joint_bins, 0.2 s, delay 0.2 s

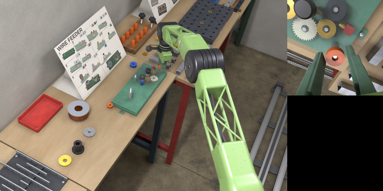R joints 19 68 48 0 63 -93, 1088 -363 60, 0 0 -100, 96 -29 0, 36. Torso joints 717. Base. Camera -18 574 1352, 55 -42 -72, -53 -85 9

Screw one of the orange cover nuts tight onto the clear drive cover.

128 128 128 128 128 123 41 128 128 128 128
